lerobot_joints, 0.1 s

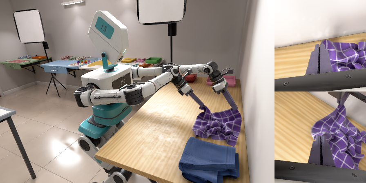R joints 98 -1 -88 75 -118 72 54, 606 132 886, 63 23 -75, 43 -90 9, 2. L joints 94 8 -72 32 -114 70 23, 781 151 885, 56 -7 -83, -3 -100 6, 2. Torso joints 188. Base. Camera 741 -829 1369, -47 80 -38, 87 48 -8
{"right_j1.pos": 98.1, "right_j2.pos": -1.4, "right_j3.pos": -88.0, "right_j4.pos": 74.9, "right_j5.pos": -118.5, "right_j6.pos": 71.5, "right_j7.pos": 53.7, "right_grip.pos": 1, "left_j1.pos": 93.5, "left_j2.pos": 7.9, "left_j3.pos": -71.7, "left_j4.pos": 31.7, "left_j5.pos": -113.7, "left_j6.pos": 69.7, "left_j7.pos": 22.5, "left_grip.pos": 2, "t1.pos": 187.7, "forward.pos": 0.0, "left.pos": 0.0, "turn_left.pos": 0.0}

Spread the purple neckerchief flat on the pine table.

{"right_j1.pos": 101.1, "right_j2.pos": 1.4, "right_j3.pos": -87.3, "right_j4.pos": 78.1, "right_j5.pos": -116.1, "right_j6.pos": 73.3, "right_j7.pos": 47.2, "right_grip.pos": 0, "left_j1.pos": 94.9, "left_j2.pos": 10.3, "left_j3.pos": -70.6, "left_j4.pos": 35.3, "left_j5.pos": -113.7, "left_j6.pos": 71.1, "left_j7.pos": 30.3, "left_grip.pos": 3, "t1.pos": 187.7, "forward.pos": 0.0, "left.pos": 0.0, "turn_left.pos": 0.0}
